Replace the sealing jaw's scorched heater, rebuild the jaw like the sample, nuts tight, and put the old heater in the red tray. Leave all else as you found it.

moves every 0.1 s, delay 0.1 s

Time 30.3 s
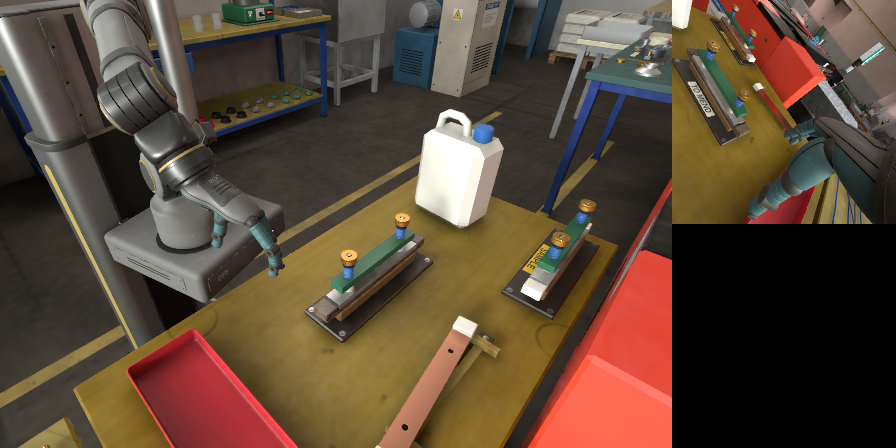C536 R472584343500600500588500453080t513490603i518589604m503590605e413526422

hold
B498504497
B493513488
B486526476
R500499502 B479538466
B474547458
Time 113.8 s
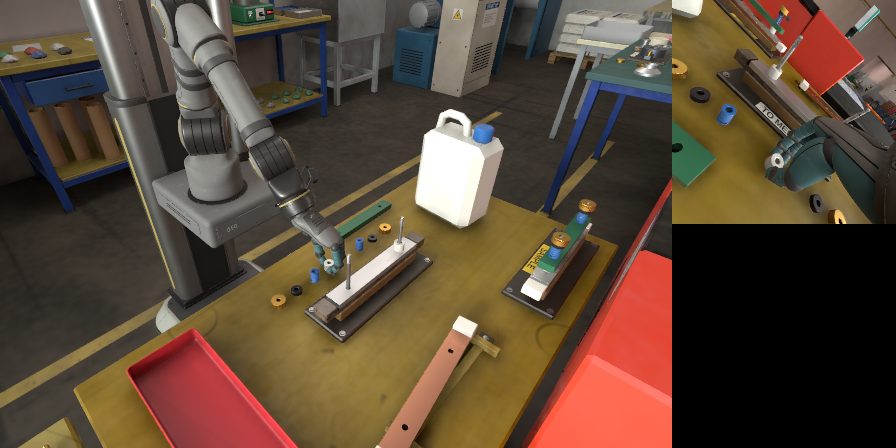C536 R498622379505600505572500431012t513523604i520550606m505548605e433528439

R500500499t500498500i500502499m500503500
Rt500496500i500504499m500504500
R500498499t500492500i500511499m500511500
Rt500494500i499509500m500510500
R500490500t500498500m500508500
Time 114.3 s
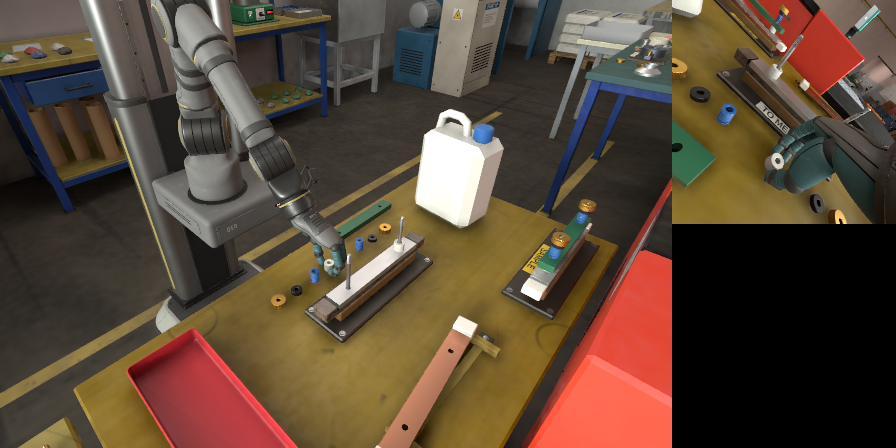C536 R498622379504600505572500431022t513519604i521555605m505553605e433528439

R500481500t500501500
R502465500
R505450500
R510441500
R516437500
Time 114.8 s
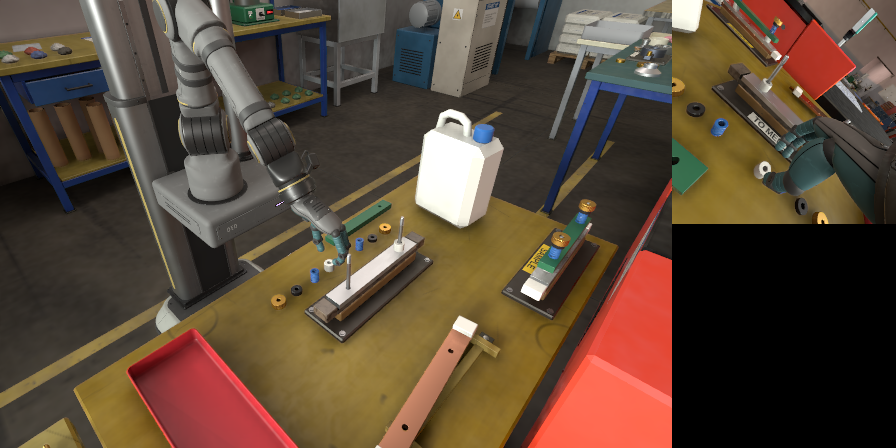C536 R499612379505600505573500431031t513517604i520561605m505561605e432527445

R525439500
R533442500
R542451501
R550461501
R553482501e518511469
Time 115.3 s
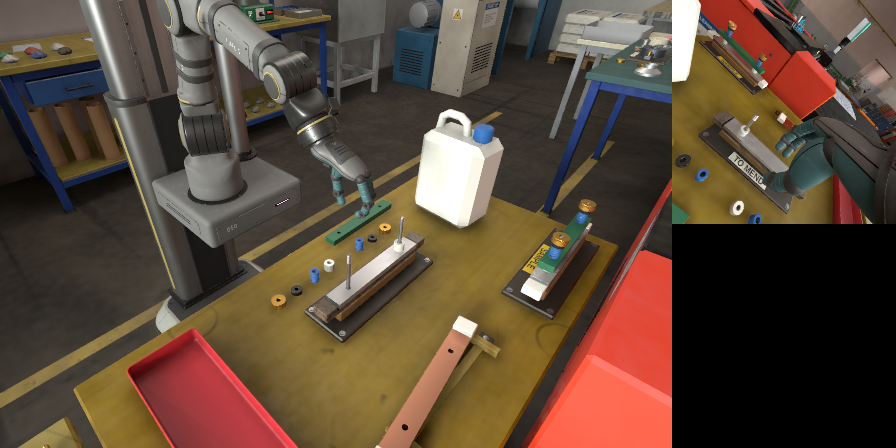C536 R510587380504600505573500431031t513517604i520561605m505561605e433526448

R551505501
R539531500
R525549500
R512558500
R504558500
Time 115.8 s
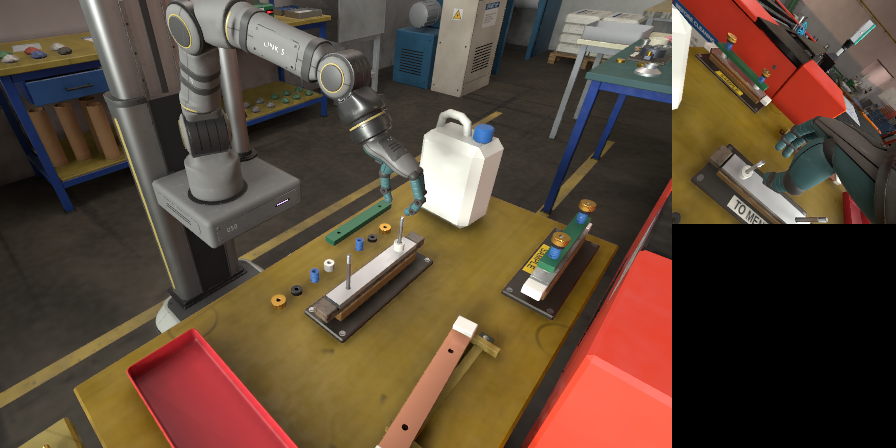C536 R529590380504600505572501431031t513517604i520561605m505561605e441531436

R501548500
R499535500
R500520501
R499509500
hold
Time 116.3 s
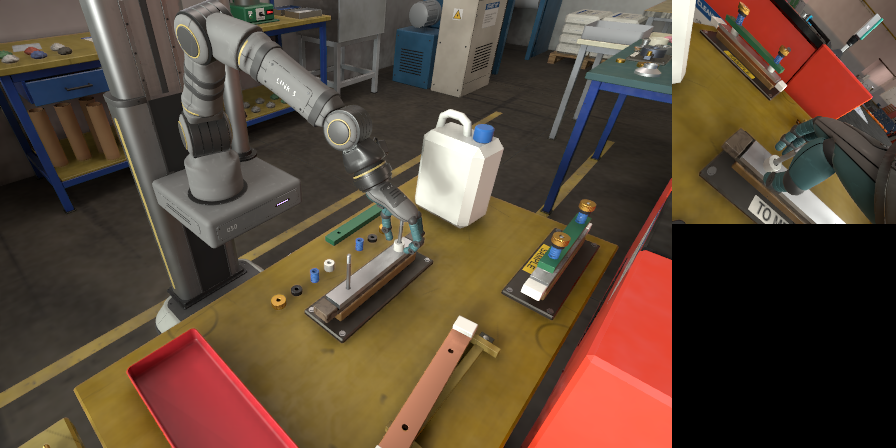C536 R530609380504600505573500431031t513517604i520561605m505561605e445534433

hold
hold
Rt500504500i500496500m500496500
Rt500505500i500495500m500495500
Rt500505500i500495500
Rt500505500i500495500m500495500
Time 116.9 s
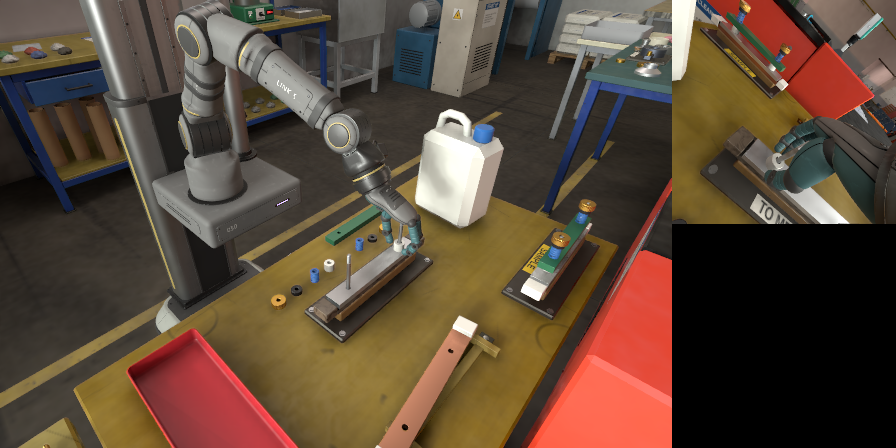C536 R530609380504600505572500431024t513521604i520557605m505557605e445534433

Rt500504500i500495500m500495500
Rt500504500i500494500m500495500
Rt500504500i500494500m500495500
Rt500499500i500499500m500495500
Rm500495500
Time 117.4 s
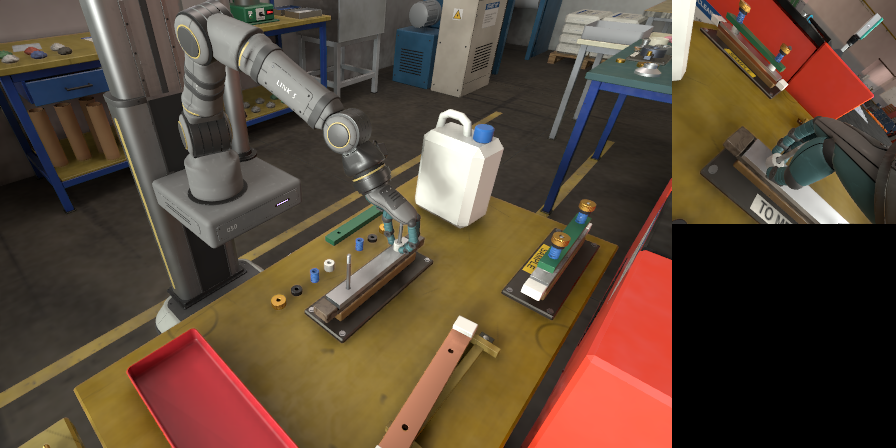C536 R530609380504600505572500431014t513525605i520551606m505551605e445534433

Rt500504499i499496499m500499499
Rt501511497i499493498m500498498
Rt501515496i499491497m500497497
R500497500m500496498
R500488499
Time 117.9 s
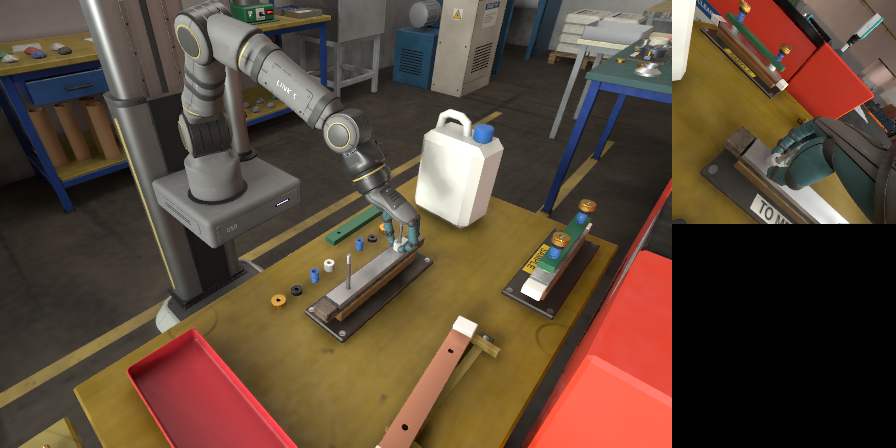C536 R530609380504600505572500431011t512526604i521550606m505549605e445534433

R500474499m500495498
R500457499t503513496
R499448500
R499450500m499495498
R494462501t503514496i498492497
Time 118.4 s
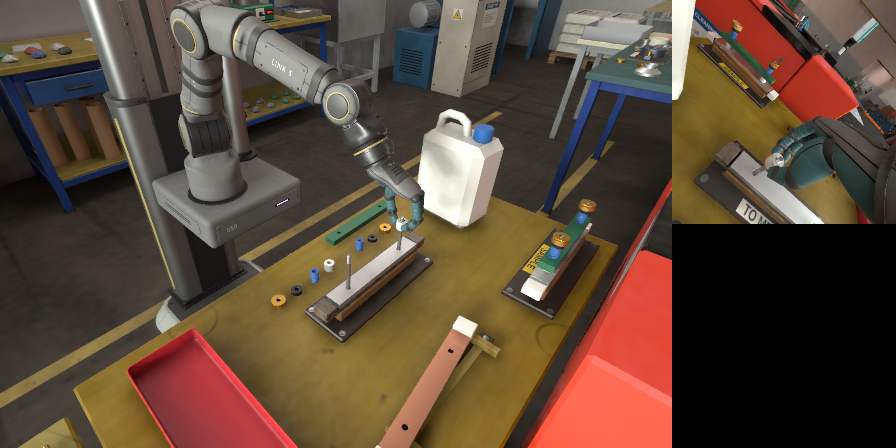C536 R530595380505600505572500431011t512526604i521550606m506549605e443532435

R483483504
R470504509
R459524512t503514496i498491497
R455538513
R456548512t504515495i497490497m500495498
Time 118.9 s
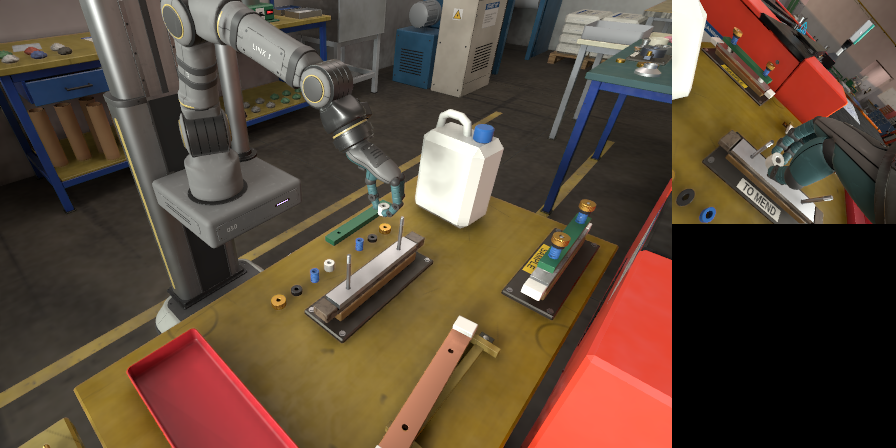C536 R520593383505600505573500431011t512526604i521551606m505549605e437528442

R462554510
R471556508
R481552505i498489496
R490542503t502516495i498488496m500494498
R496529501
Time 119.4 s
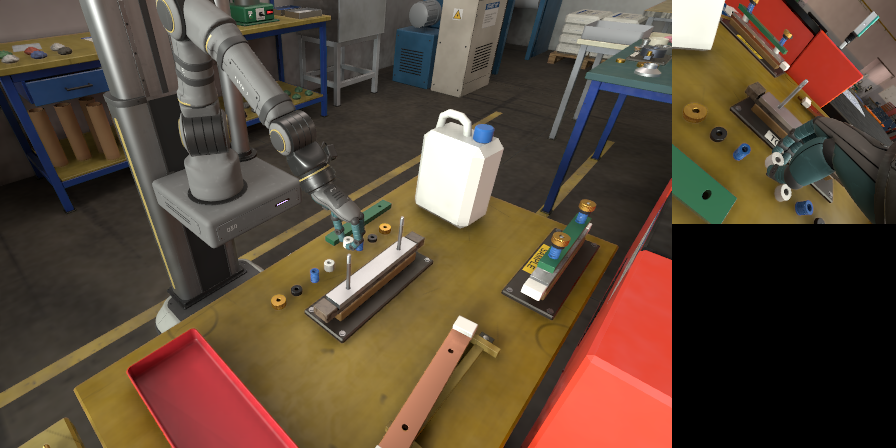C536 R507615387505600505572500431011t513527604i520551606m505549605e434527445

R499517500
R500509500
R500504500
hold
hold
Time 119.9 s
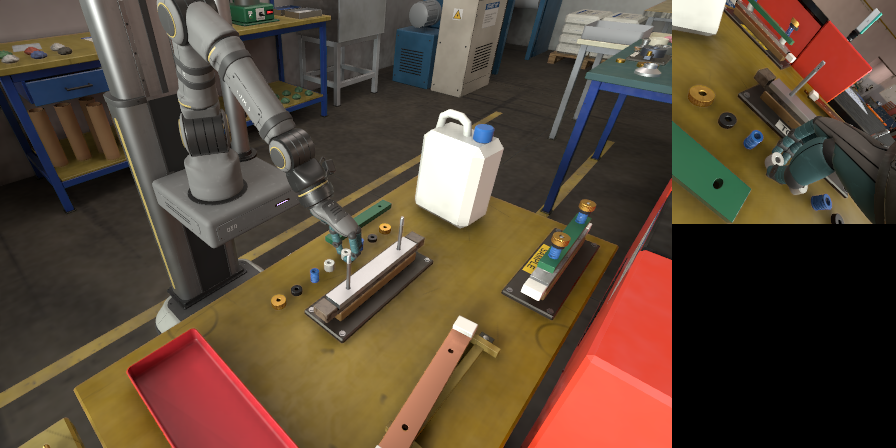C536 R506621387505600505572500431011t513526604i520551606m506548605e435528442

R500501499t501515495i498490496m499495497
R500502499t501507498i499495499m500498499
Rt500499500i500501500m500501500
R500501499
Rt500499500i500502500m500502500
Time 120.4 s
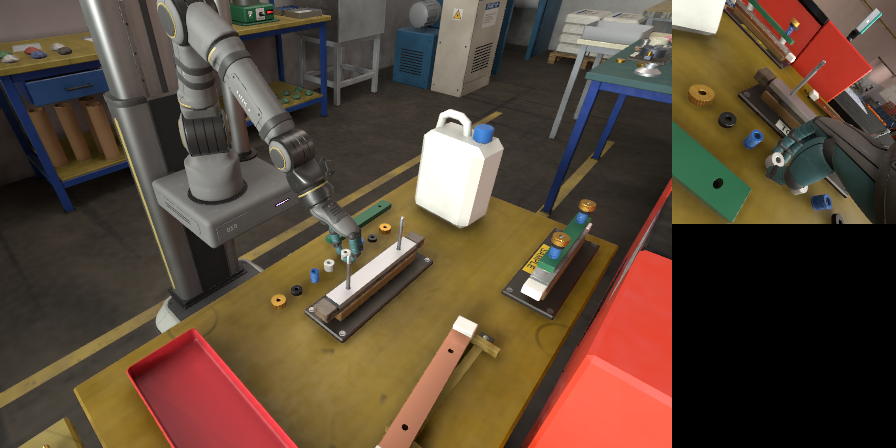C536 R506622387505600505572500431013t513525605i520552606m505549605e435528442

R500500500t500498500i500502500m500503500
R500498500t500496500i500504500m500505500
R500495500t500491500i500510499m500511500
R500483499t500487500i500513499m500515500
R501469497t500491500
R506454490499500501500
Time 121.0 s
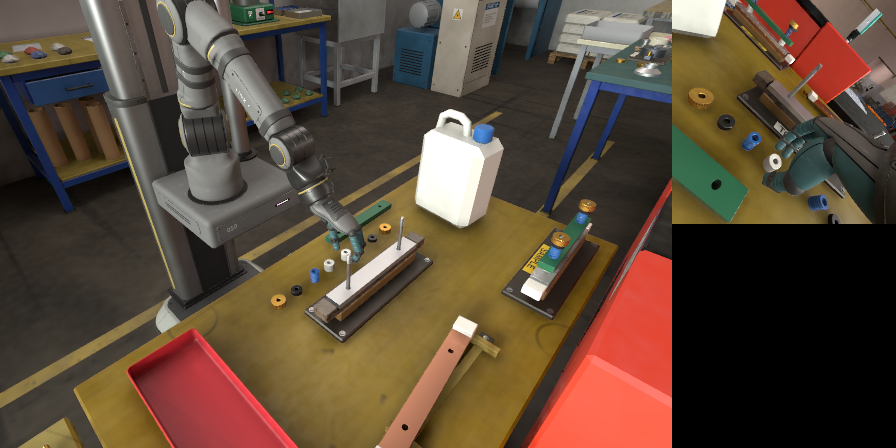C536 R506619387504600505572500431035t513515605i520563605m505562605e435528442

R513447480498500502500
R523455465497500503500
R529473454
R527502455498500502500
R522525464498500502500
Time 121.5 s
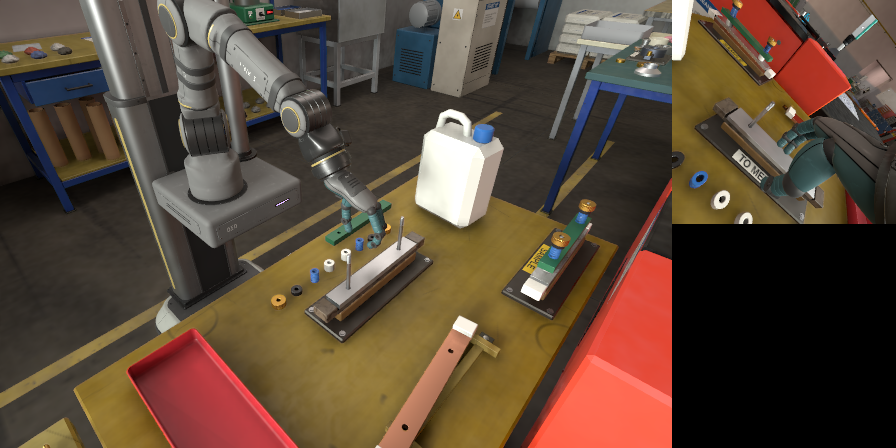C536 R514602375502600502573500431043t513512605i520567605m505567605e436528441

R513533479
R506530490
R502518497
R500509499
hold
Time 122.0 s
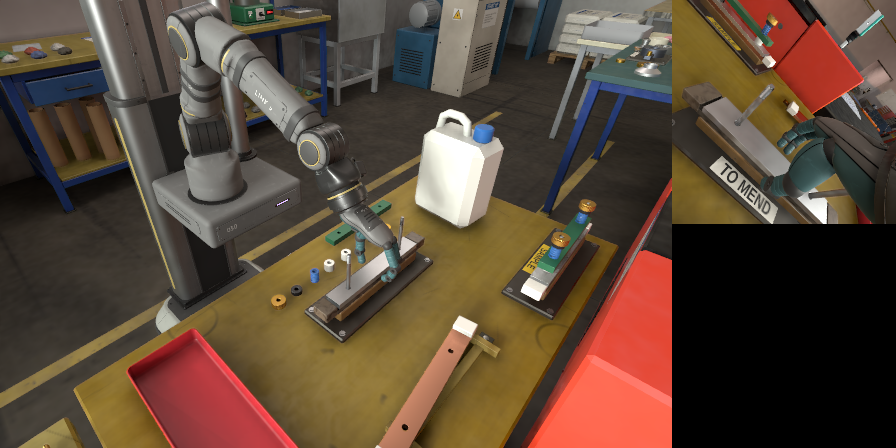C536 R518612368500600501573500431043t513512605i520567605m505567605e442534430

hold
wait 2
Rt500506500i500495500m500495500
hold
Ri500495500
Rt500505500i500495500m500495500
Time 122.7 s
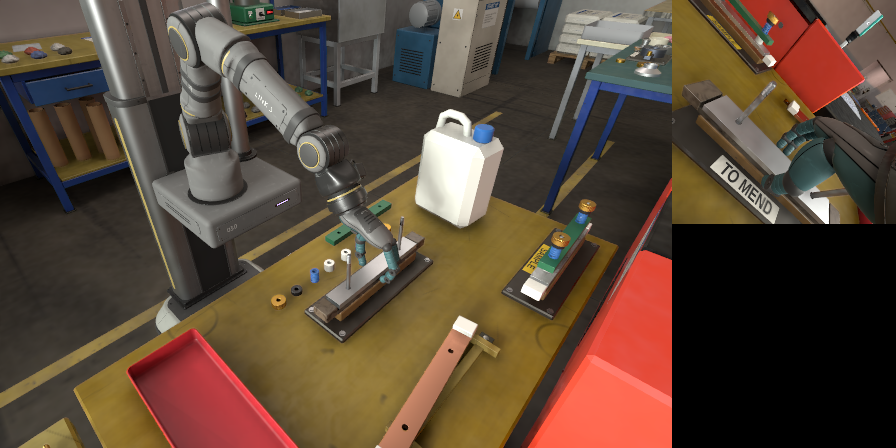C536 R518613368500600500573500431036t513515605i520564605m505564605e442534430

Rt500504500i500495500m500496500
Rt500504500i500495500m500495500
Rt500499500i500495500m500495500
Rt500506499i500498500m500498500
Rt501516496i499494498m500495498
Rt502526492i498490497m499491496
R500499500t502526491i498489496m499489495
R500497500t502526491i498487496m499488495
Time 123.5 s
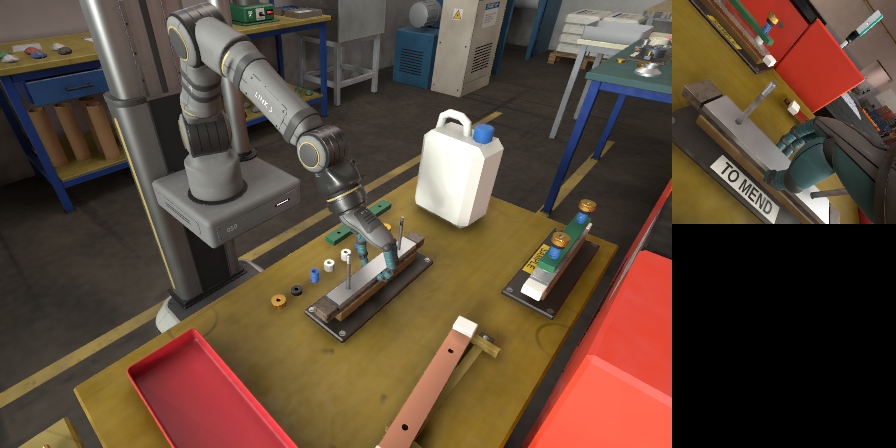C536 R518613368500600500573500431025t513520604i520558605m505558605e442534430

R500495499
R500494499
R500494499
hold
hold
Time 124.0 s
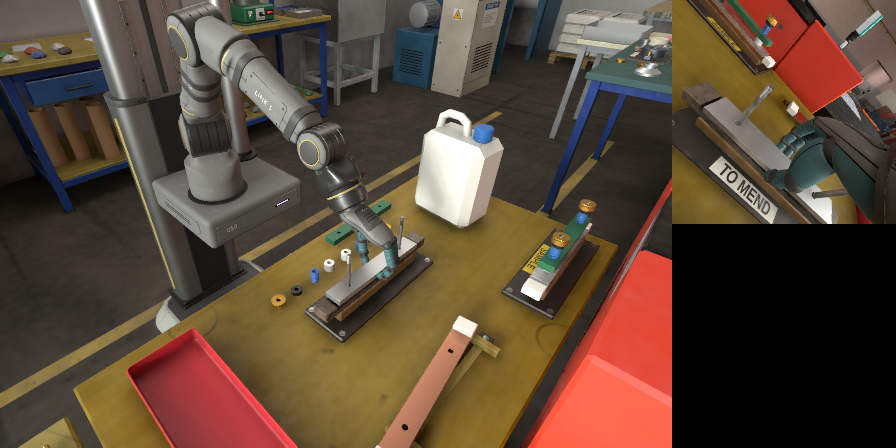C536 R518612368500600501573500431024t512521604i519558605m505558605e442534430

R500498500
hold
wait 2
R500498500
R500497500
R500494500
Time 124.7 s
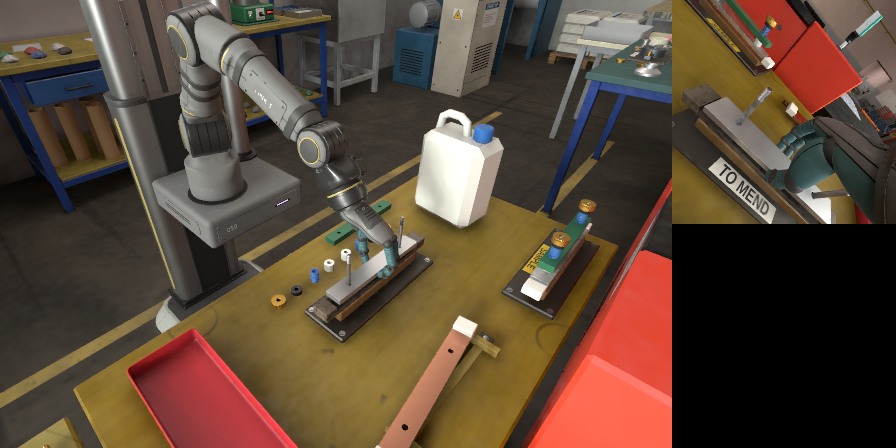C536 R518611368500600500573500431024t512521604i519558605m505558605e442534431

R500493499
R499492499
R499492499
R500491500
R500491500
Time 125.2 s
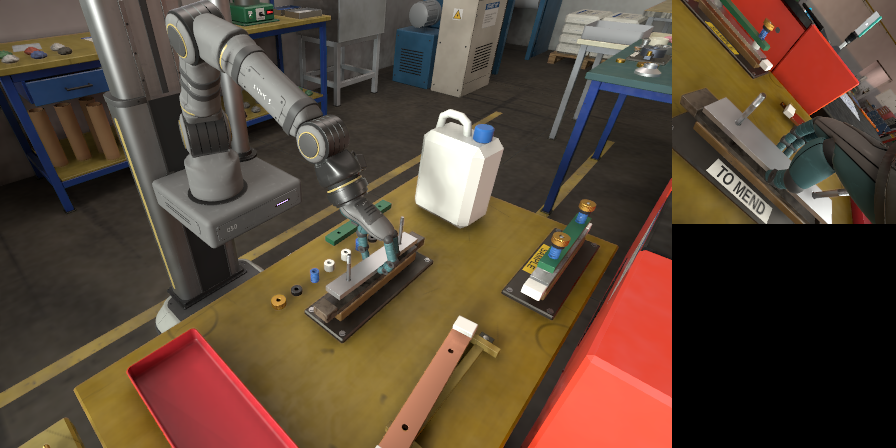C536 R518609368500600500573500431024t512521604i519558605m505558605e442534431

R500491500
R500492500
R500492500
R500492500
R500491500
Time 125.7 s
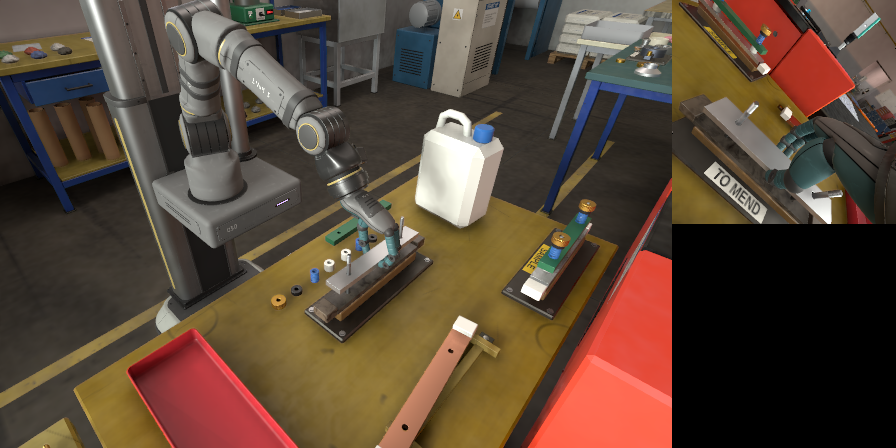C536 R518605368500600500573500431024t512521604i519558605m505558605e441533432

R500491499
R499491499
R499492499
R500492500
R500492500
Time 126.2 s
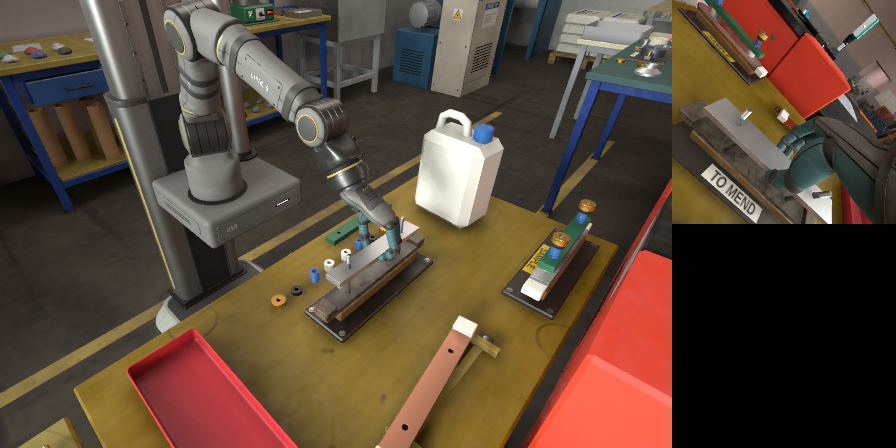C536 R518602368500600500573500431024t512521604i519558605m505558605e440533433

R500491500
R500491500
R500491500
R500492499
R499492499
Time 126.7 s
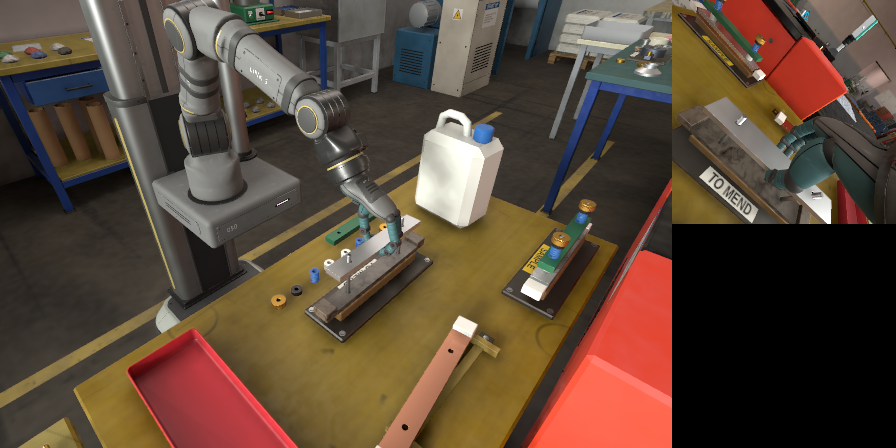C536 R518599368500600500573500431024t512521604i519558605m505558605e440532434

R499492499
R500491500
R500491500
R500493500
hold
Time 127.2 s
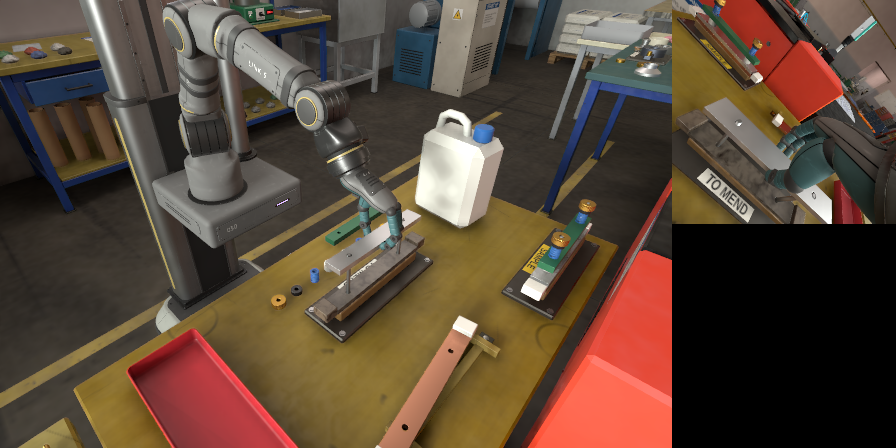C536 R518596368500600500573500431024t512521604i519558605m505558605e440532434

hold
hold
R500490499
R499482500
R495478500
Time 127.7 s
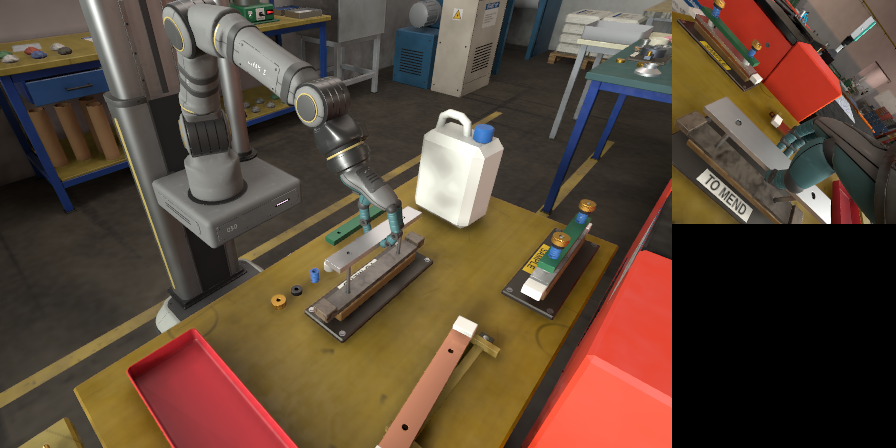C536 R518594368500600500573500431024t512521604i519558605m505558605e440532434

R487482501
R471493503
R455504505
R443516506
R439523506501500501500
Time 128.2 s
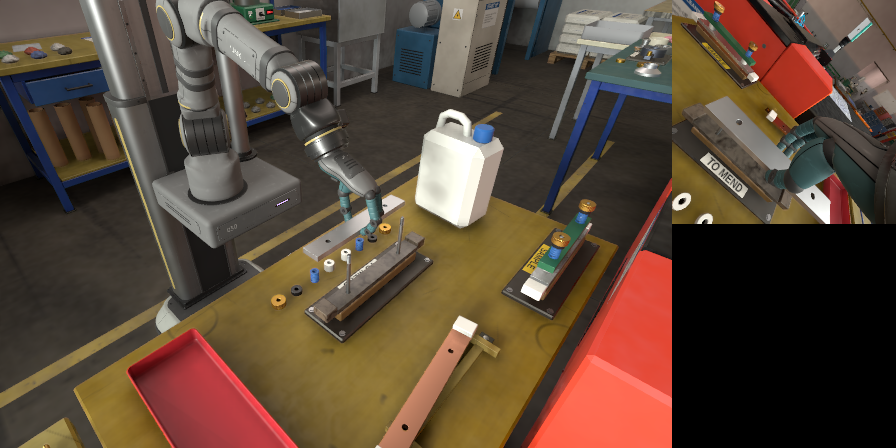C536 R508590369500600500573500431024t512521604i519558605m505558605e435529440

R439529506
R441532506
R444537506501500501500
R449541505
R460546504501500501500
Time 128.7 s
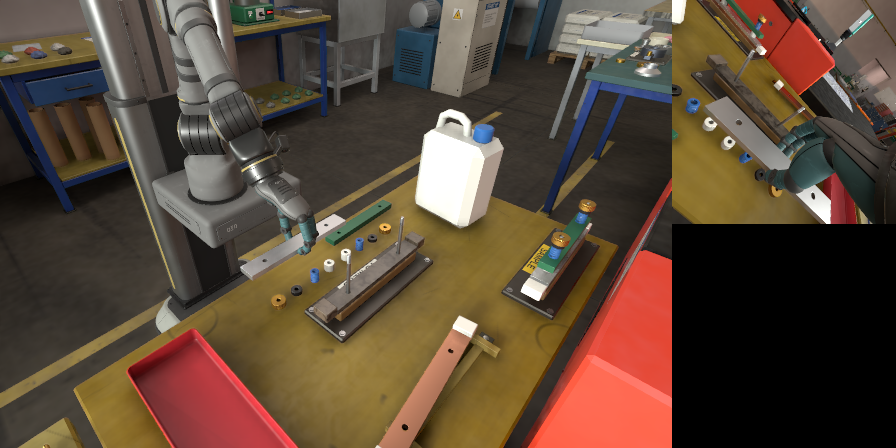C536 R483604372500600501573501431024t512521604i519558605m505558605e429526450

R471547502
R484541501
R492530500
R498518501
R500509500
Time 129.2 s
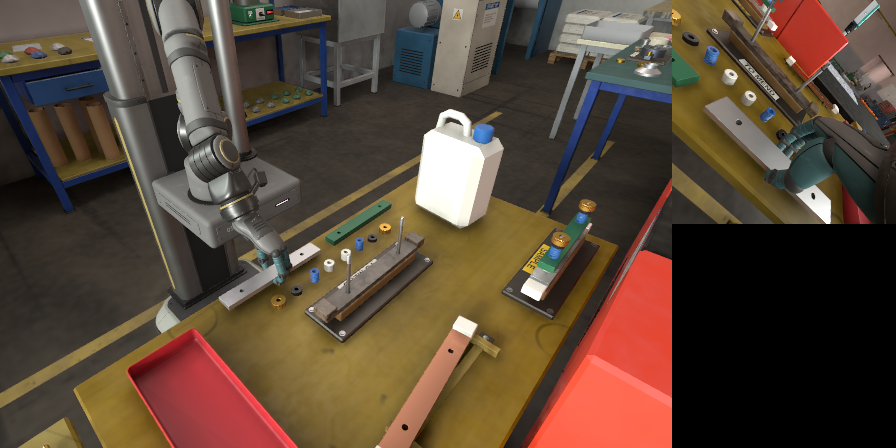C536 R474620373499600502573502431024t512521604i519558605m505558605e428526446

hold
hold
R500500500
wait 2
Rt501513497i500494499m500494498
Rt500499500i500499500m500499500
Ri500501500m500501500
Rt500499500i500502500m500502500
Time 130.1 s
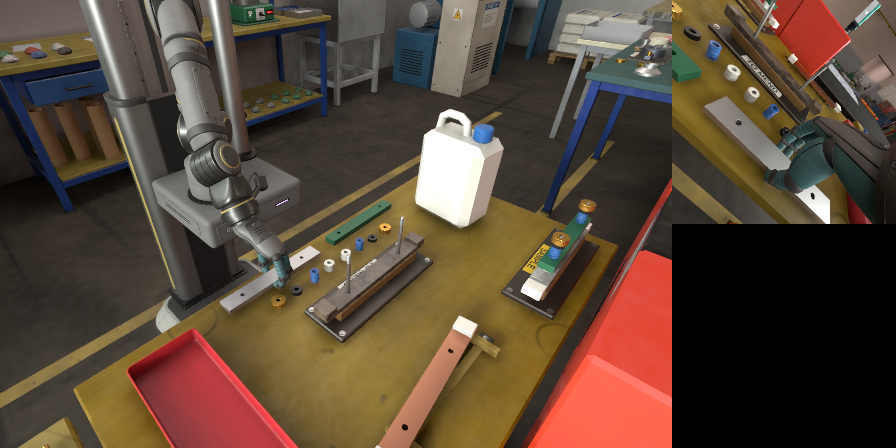C536 R474622373499600502573502431026t512520605i519558605m505558605e428527444

Rt500499500i500503500m500503500
Rt500499500i500504500m500503500
R500499499t500492499i500510500m500509500
R500496499t501494499i500511500m500508500
R501484499t501495500i501508500m500506500
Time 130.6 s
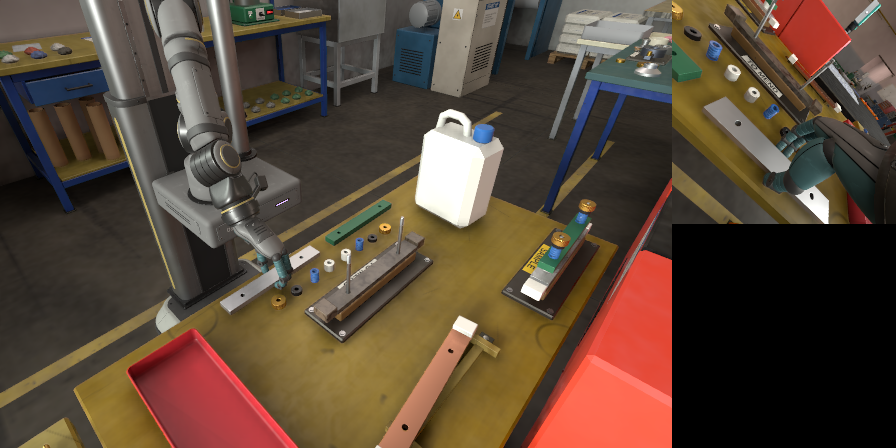C536 R474622373499600502573502431034t512516605i519563605m505562605e428527444

R504469499t501499500i501501500m501500500
R514455498i501497500
R526448497
R541451495500500500500i500498500
R554460494
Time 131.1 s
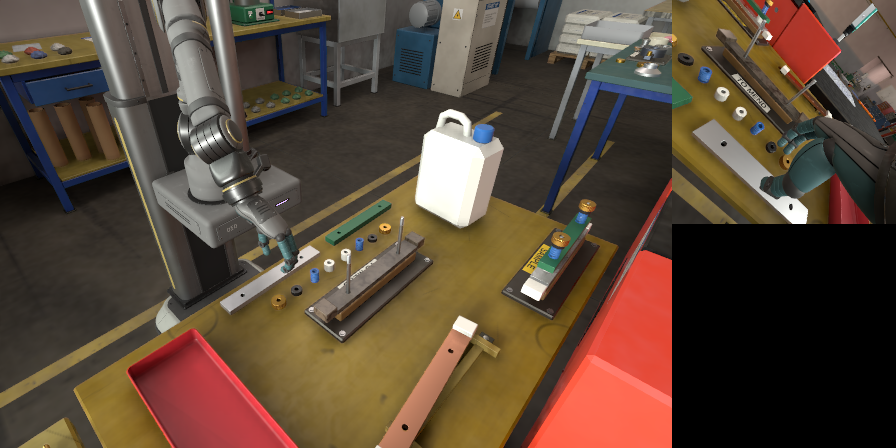C536 R477609372499600502573502431043t513512604i520568605m506567605e429526450

R563475493499500499500
R568488492e511509465
R569503492499501499500
R566516492499501499500
R553532494
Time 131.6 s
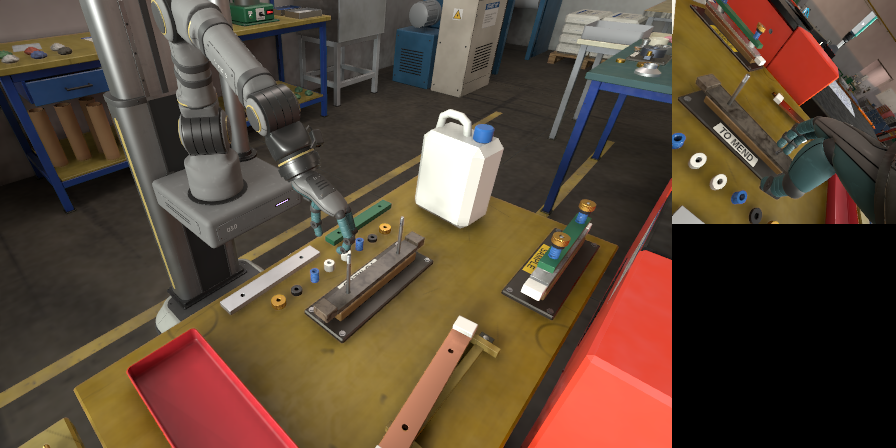C536 R502599369499600501573502431042t513512604i520567605m506566605e433528441

R538542496
R521541498499500499500
R509532499
R502518500
hold
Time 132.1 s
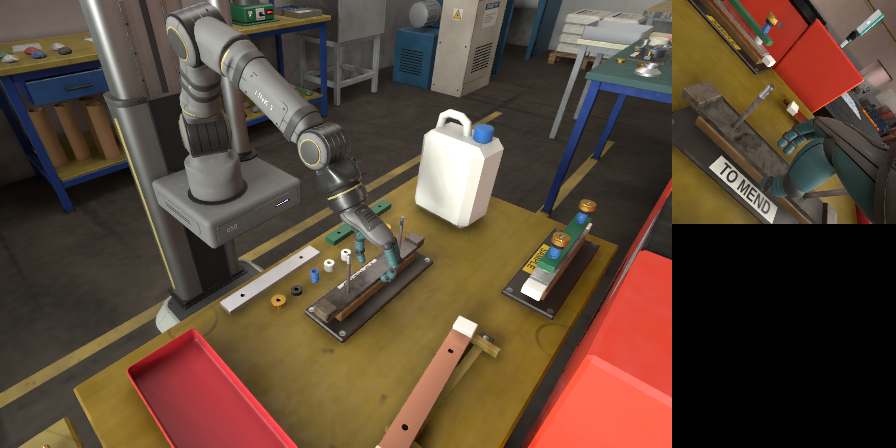C536 R518613368499600500573501431042t513512604i520567605m506566605e442535430

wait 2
R500500499
hold
Rt500505500i500495500m500495500
hold
Ri500495500
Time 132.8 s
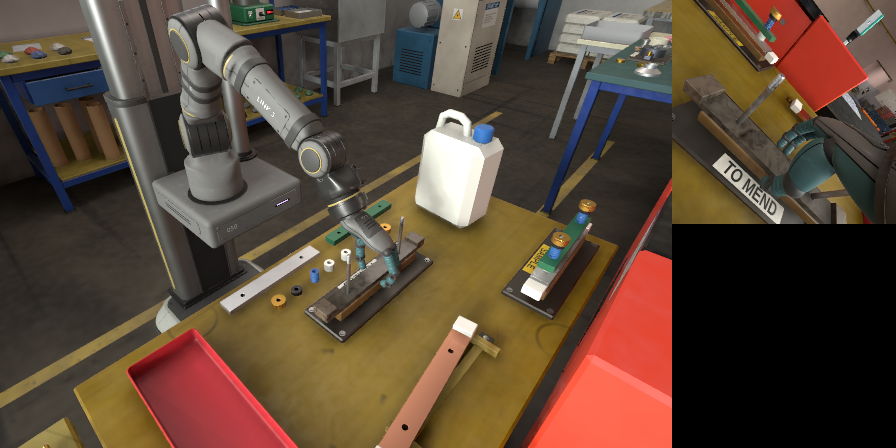C536 R518615368500600500572500431038t513514604i520565605m506564605e443535429

Rt500504500i500495500m500496500
Rt500504500i500496500m500496500
Ri500496500m500496500
Rt499501500i500496500m500496500
Rt499500500i499500500m499500500
Rt500509498i499497499m499496499
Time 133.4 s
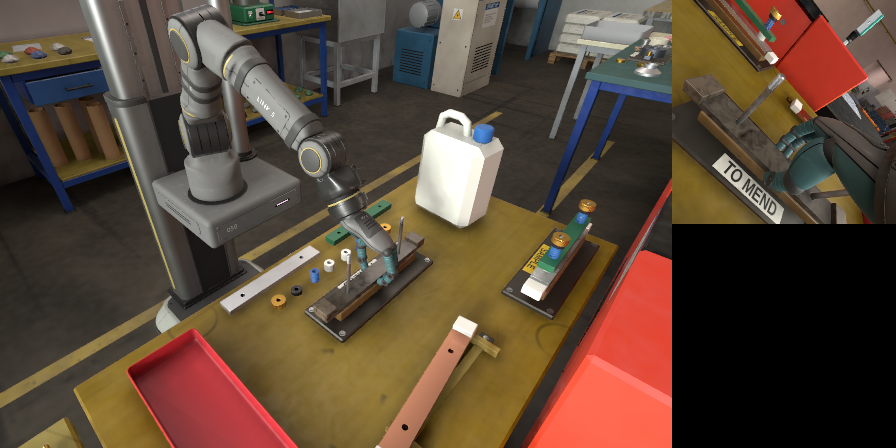C536 R518615368500600500572500431028t513518604i520558605m506558605e443535429

Rt502520495i499493498m499492497
Rt503526492i499488497m500489496
Rm500489496
R499499500t502524492i499487496m500487495
R500498500
R500496500
R500494500
R500493500
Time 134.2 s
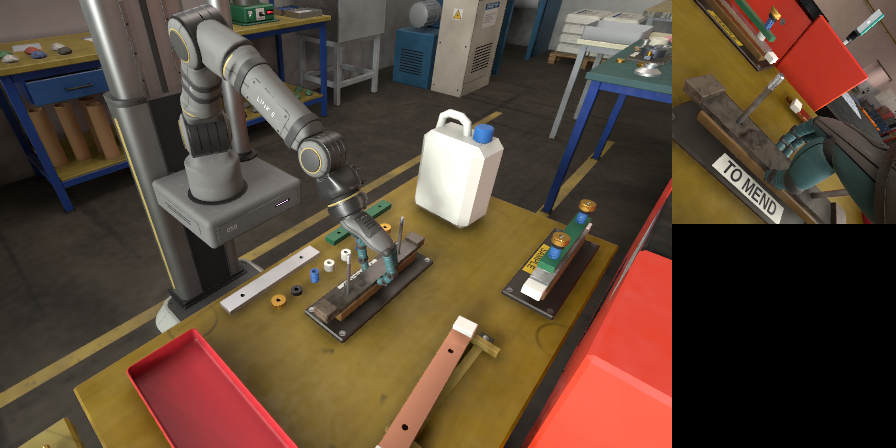C536 R518615368500600500572500431024t513520604i521557605m506558605e443535429

hold
hold
hold
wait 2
R499496500
R499495500
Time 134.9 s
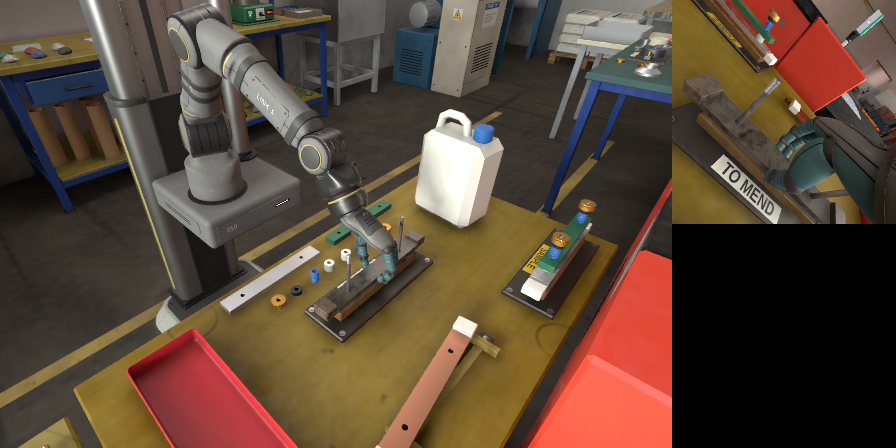C536 R518614368500600500572500431024t513520604i521557605m506557605e443535430

R499493500
R500490500
R500489500
R500489500
R499490500
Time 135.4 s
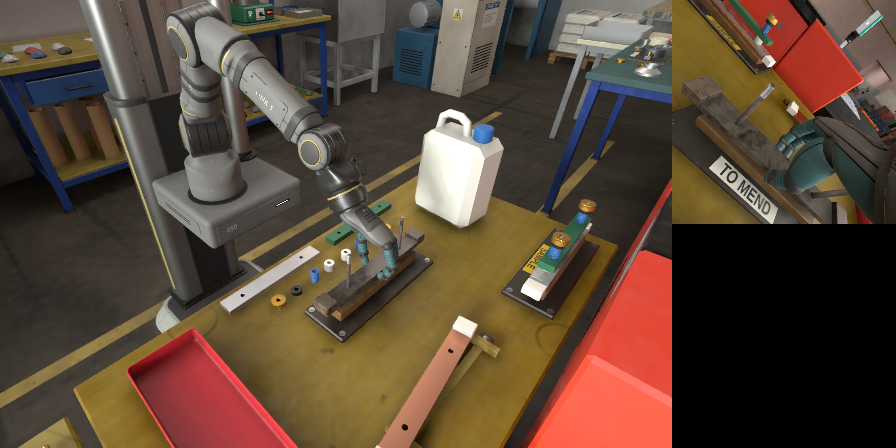C536 R518612368500600500572500431024t513520604i521557605m506557605e442534430

R499490500
R500490500
R500490500
R500490500
R499490500
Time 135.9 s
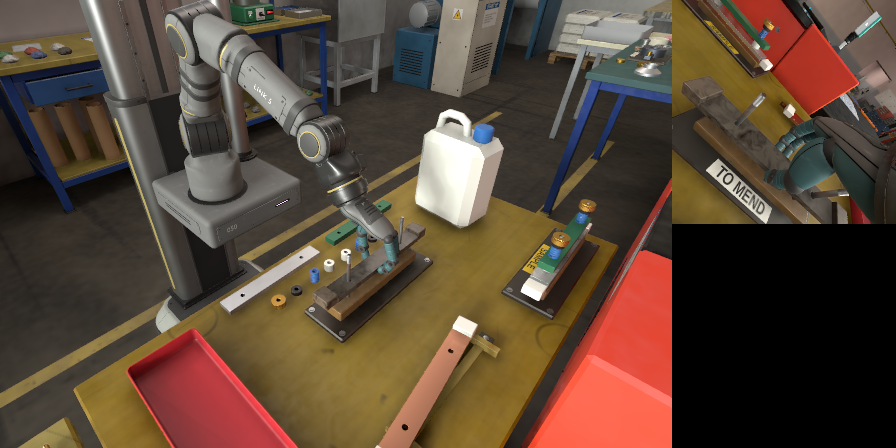C536 R518609368500600500572500431024t513520604i521557605m506557605e441534431

R500490500
R500491500t503525491
R500491500
R499490500
R499490500
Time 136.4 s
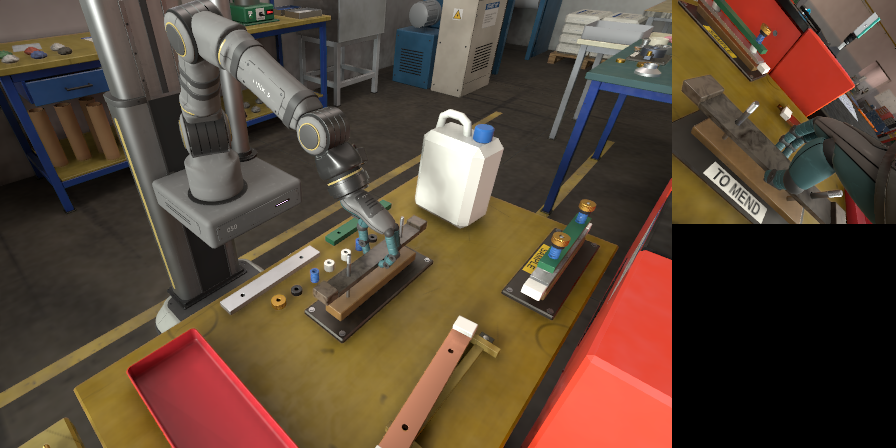C536 R518605368500600500572500431024t513520604i521557605m506557605e441533432

R499490500
R500490500
R500490500
R500490500
R499491500
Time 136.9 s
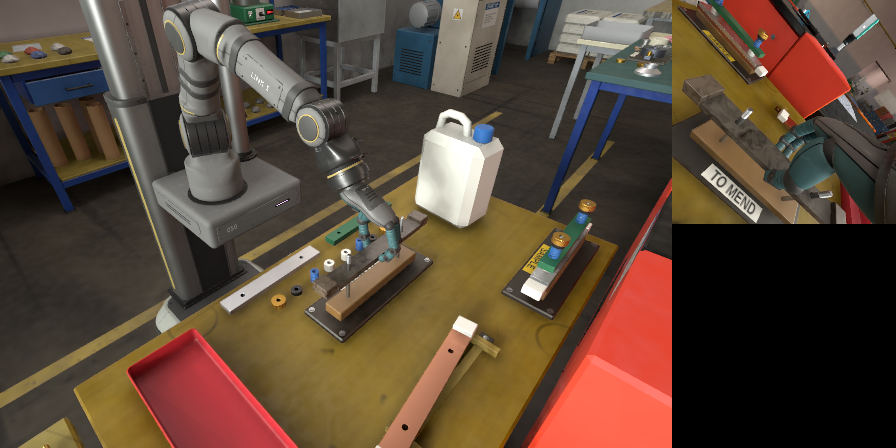C536 R518602368500600500573500431024t514520604i521557605m506557605e440533433

R499491500
R500491500
R500490499
R500490499
R499490500
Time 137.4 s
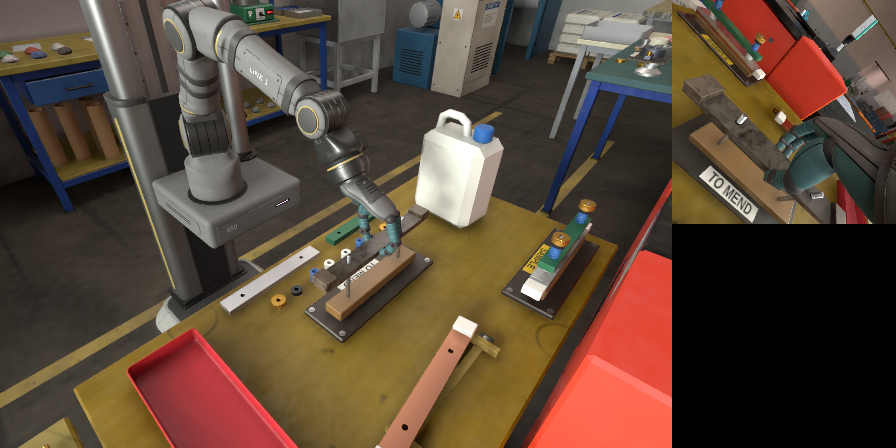C536 R518599368500600500572500431024t514520604i521557605m506557605e440532433

R499490500
R500490500
R500490500
R500491500
hold
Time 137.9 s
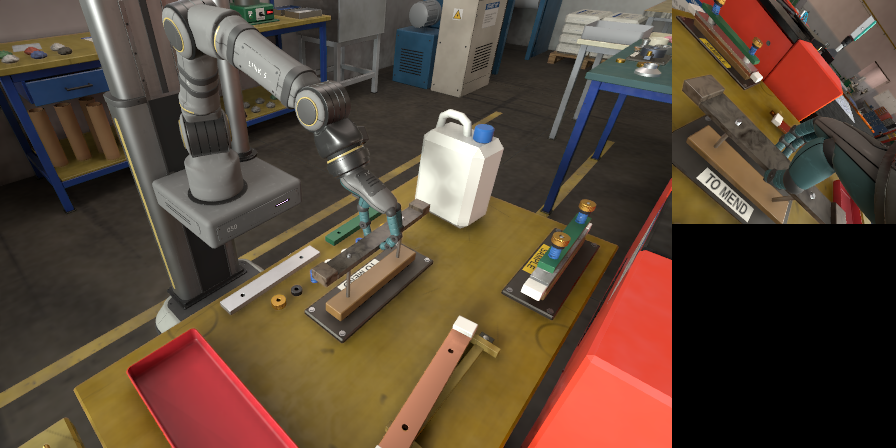C536 R518596368500600500572500431024t514520604i521557605m506557605e439532434

hold
hold
hold
R499488500
R499480499500501500500
R494474497500504500500
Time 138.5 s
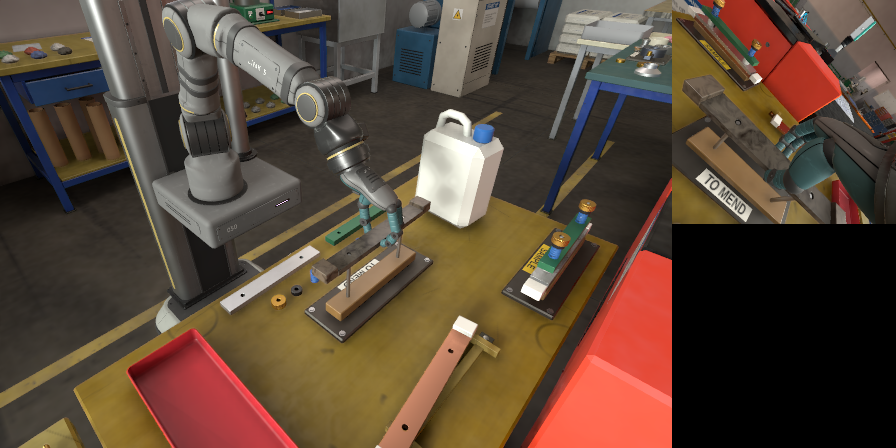C536 R518594368500600500572500431024t514520604i521557605m506557605e439532434

R488476493500509500500
R478481487500514500500
R469486482500519500500
R464490479500522500500
R461493477500523500500
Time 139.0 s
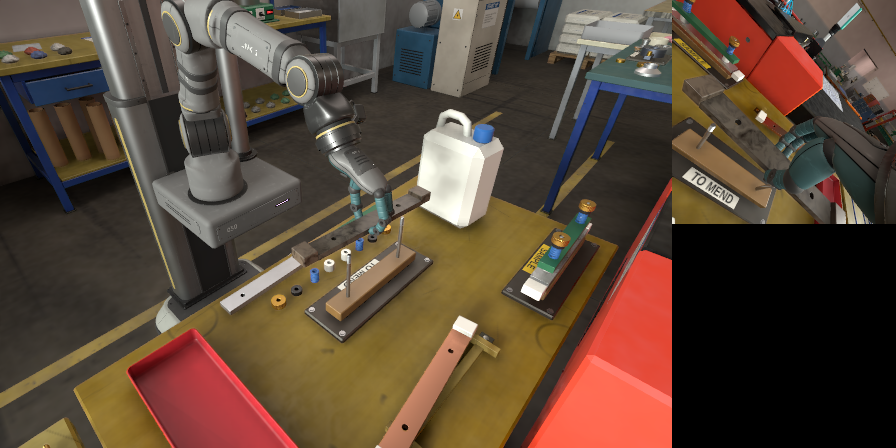C536 R512586364500600500562500422024t514520604i521557605m506557605e438530437

R461496477500523500500
R460497477500523500500
R461499477500523500500
R461501478500523500500
R462503478500523500500
